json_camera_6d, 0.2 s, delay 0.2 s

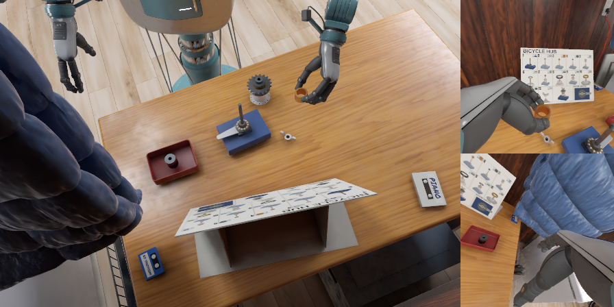R -371 -213 938, 10 46 88, -14 89 -44, 96, tips 15 -12 123, 21 106 124, 4 106 125. L 192 -158 957, -56 59 58, -38 -81 46, 26, tips 15 -24 124, 24 -66 125, 6 -65 125. Base. Camera 988, -11 -46 -88
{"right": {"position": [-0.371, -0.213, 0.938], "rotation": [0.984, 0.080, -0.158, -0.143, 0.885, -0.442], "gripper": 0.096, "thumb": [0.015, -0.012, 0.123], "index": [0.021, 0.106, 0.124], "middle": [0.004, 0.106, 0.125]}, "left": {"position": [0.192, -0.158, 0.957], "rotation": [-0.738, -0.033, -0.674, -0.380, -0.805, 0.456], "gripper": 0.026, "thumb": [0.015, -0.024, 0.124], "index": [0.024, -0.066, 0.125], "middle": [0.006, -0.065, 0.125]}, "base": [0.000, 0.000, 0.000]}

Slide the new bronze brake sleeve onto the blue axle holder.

{"right": {"position": [-0.371, -0.214, 0.938], "rotation": [0.984, 0.079, -0.159, -0.143, 0.885, -0.442], "gripper": 0.096, "thumb": [0.015, -0.012, 0.123], "index": [0.021, 0.106, 0.124], "middle": [0.004, 0.106, 0.125]}, "left": {"position": [0.092, -0.154, 0.957], "rotation": [-0.778, -0.229, -0.585, -0.089, -0.882, 0.463], "gripper": 0.011, "thumb": [0.016, -0.040, 0.121], "index": [0.022, -0.058, 0.123], "middle": [0.006, -0.059, 0.123]}, "base": [0.000, 0.000, 0.000]}
